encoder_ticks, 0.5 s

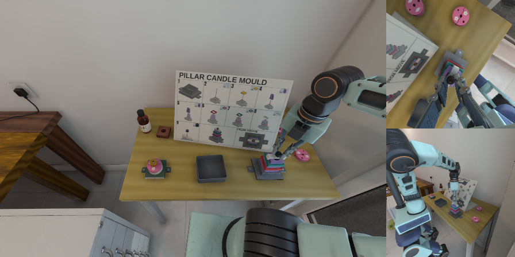R joints 99 51 104 131 -52 74 68, 325 -124 143, 0 0 -100, -60 -80 0, 18. Torso joints 338. Base. Camera -4 145 622, 63 9 -77, 13 -99 0
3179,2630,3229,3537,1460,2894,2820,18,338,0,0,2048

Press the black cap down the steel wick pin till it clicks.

3162,2639,3194,3553,1431,2874,2835,0,337,0,0,2048
